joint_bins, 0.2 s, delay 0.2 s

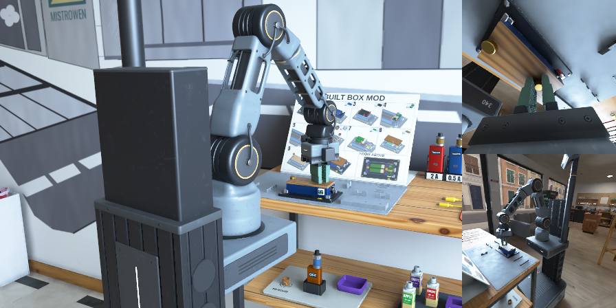R joints 4 15 124 0 41 110, 423 -26 909, 0 0 -100, 92 -40 0, 13. Torso joints 468. Base. Camera -756 -711 1281, 74 64 -21, 65 -76 -3

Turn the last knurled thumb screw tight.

128 128 128 128 128 128 66 128 128 128 128
